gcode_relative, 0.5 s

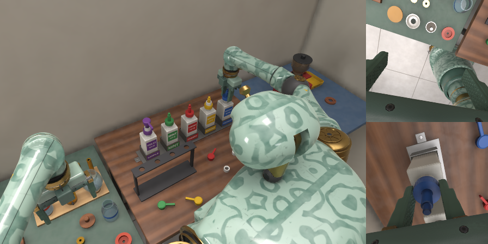R 592 -435 164, 0 0 -100, -99 13 0, 35. L 387 339 329, 0 0 -100, -1 -100 0, 110. Base. Camera -65 345 993, 55 -44 -71, -61 -79 2

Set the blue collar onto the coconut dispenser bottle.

T1 G91 G1 X0.0 Y0.0 Z0.0 A0.0 B0.0 C0.0 S50.9
